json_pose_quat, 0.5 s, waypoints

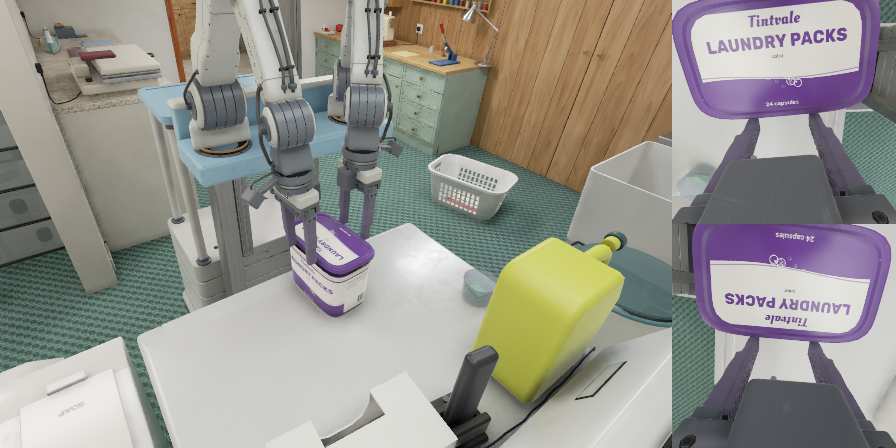R 621 -181 142, -1 7 -100, 100 6 0, 54. L 613 -52 141, 0 -2 -100, -100 -6 0, 54. Camera 1108 -461 595, -66 48 -58, 57 82 3
{"right": {"position": [0.621, -0.181, 0.142], "rotation": [0.026, -0.684, -0.729, -0.023], "gripper": 0.054}, "left": {"position": [0.613, -0.052, 0.141], "rotation": [0.007, 0.729, -0.684, 0.006], "gripper": 0.054}}

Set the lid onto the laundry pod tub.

{"right": {"position": [0.621, -0.177, 0.133], "rotation": [0.036, -0.682, -0.729, -0.030]}, "left": {"position": [0.614, -0.058, 0.134], "rotation": [0.009, 0.730, -0.683, 0.011]}}
